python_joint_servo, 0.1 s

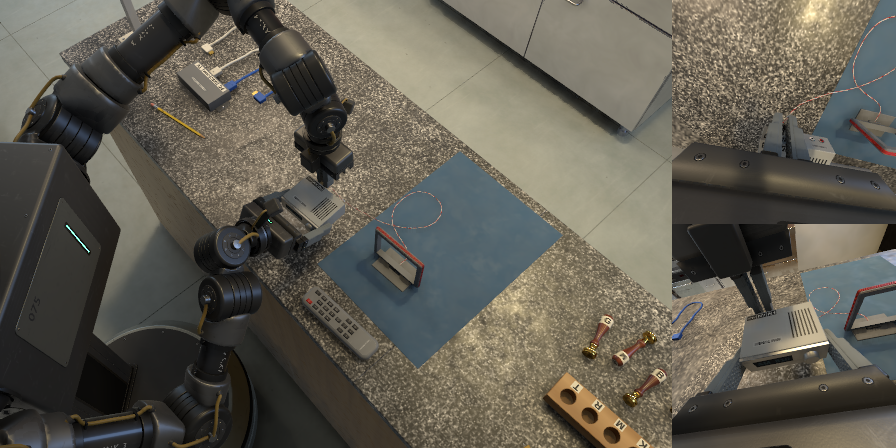R joints 39 -14 -54 105 -34 -74 -126, 471 239 959, 58 67 -47, 76 -66 0, 100. L joints 120 40 -120 108 -74 19 23, 505 316 963, -1 0 -100, 75 -66 0, 7. Torso joints 669. Camera 597 -343 1957, -6 49 -87, 100 7 -3
right.servo_j([0.678, -0.247, -0.938, 1.830, -0.587, -1.294, -2.195])
right.gripper.move(0.100)
left.servo_j([2.103, 0.702, -2.100, 1.887, -1.289, 0.332, 0.408])
left.gripper.move(0.007)
torso.move(0.669)

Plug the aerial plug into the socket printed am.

right.servo_j([0.679, -0.245, -0.941, 1.833, -0.584, -1.293, -2.194])
right.gripper.move(0.090)
left.servo_j([2.100, 0.705, -2.090, 1.902, -1.284, 0.339, 0.426])
left.gripper.move(0.000)
